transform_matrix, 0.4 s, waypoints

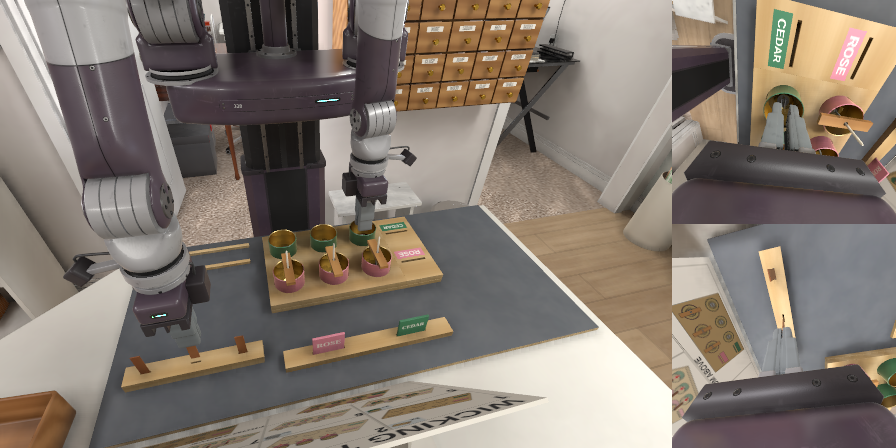R 477 -203 93, 0 0 -100, -100 0 0, 0. L 262 121 74, 0 -1 -100, 100 0 0, 10. Base. Camera 796 -77 513, -76 20 -62, 24 97 1
right matrix: -0.005 -1.000 0.000 0.477 -1.000 0.005 0.003 -0.203 -0.003 0.000 -1.000 0.093; gripper: 0.000
left matrix: -0.002 1.000 -0.001 0.262 1.000 0.002 -0.007 0.121 -0.007 -0.001 -1.000 0.074; gripper: 0.010
base: 0.000 0.000 0.000

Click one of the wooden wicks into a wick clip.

right matrix: -0.005 -1.000 0.002 0.387 -1.000 0.005 0.003 -0.102 -0.003 -0.002 -1.000 0.167
left matrix: -0.002 1.000 -0.003 0.293 1.000 0.002 -0.005 0.221 -0.005 -0.003 -1.000 0.145
